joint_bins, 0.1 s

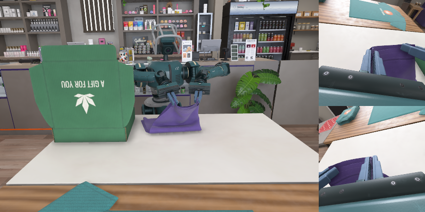R joints 102 36 -97 92 -137 55 -101, 679 -146 182, 89 8 -46, 1 -99 -15, 7. L joints 101 19 -98 78 55 -34 53, 683 -27 183, 78 -47 -42, -51 -86 1, 7. Torso joints 248. Base. Camera 1609 -460 472, -92 24 -30, 25 97 -2

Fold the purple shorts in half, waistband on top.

127 124 127 117 131 123 123 15 126 122 127 115 137 133 118 16 128 128 128 128
